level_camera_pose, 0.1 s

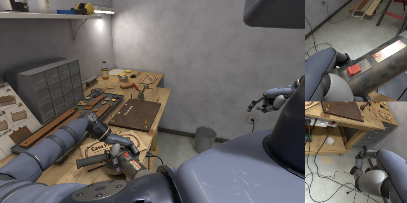R 438 312 539, 0 100 0, -55 0 84, 0, tips 33 78 94, 29 110 121, 5 40 64, -10 38 59, -22 37 54. L -75 504 463, 24 85 -47, -89 0 -45, 48, tips 18 -13 124, 19 -78 125, 3 -74 125, -13 -72 122, -29 -89 109. Base. Camera 586, 2 45 90, 100 -4 0
R610578385500600500445500584000t500500500i500500500m500500500r500500500l500500500 L481626366524585453411500455048t500500500i500500500m500500500r500500500l500500500 B500500500

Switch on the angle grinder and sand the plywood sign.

R610578384500600500445499584000 L487625370524585453411500455032t499467492i501519496m501507498r501504499
